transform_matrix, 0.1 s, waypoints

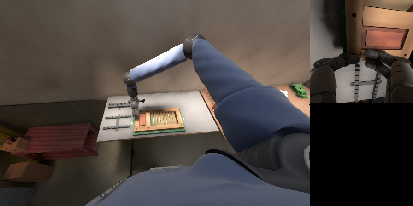R 679 -1 59, -14 3 -99, -97 18 14, 13, tips 0 -16 154, 15 20 160, -15 20 160. Base. Head -15 50. Camera 130 -25 846, 61 -16 -77, -26 -97 0
matrix: -0.178 -0.974 -0.142 0.679 -0.984 0.176 0.027 -0.001 -0.001 0.144 -0.990 0.059; gripper: 0.013; thumb: 0.000 -0.016 0.154; index: 0.015 0.020 0.160; middle: -0.015 0.020 0.160
base: 0.000 0.000 0.000
head: -0.264 0.881

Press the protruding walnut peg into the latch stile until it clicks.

matrix: -0.177 -0.970 -0.166 0.679 -0.984 0.175 0.027 -0.001 0.003 0.168 -0.986 0.064; gripper: 0.017; thumb: 0.000 -0.020 0.159; index: 0.015 0.019 0.160; middle: -0.015 0.019 0.160
base: 0.000 0.000 -0.001
head: -0.257 0.884
